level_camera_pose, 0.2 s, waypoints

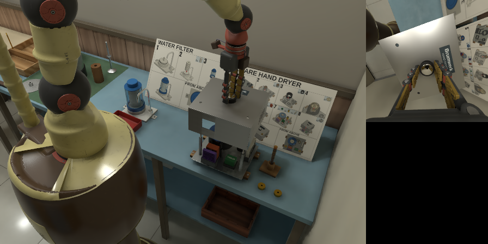R 156 649 864, 0 100 1, 69 -1 72, 42. Base. Camera 969, -1 67 74, 100 2 0
R539662466500600501569499572042 B500500500

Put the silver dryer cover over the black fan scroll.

R540683465501600501569499572032 B500501500
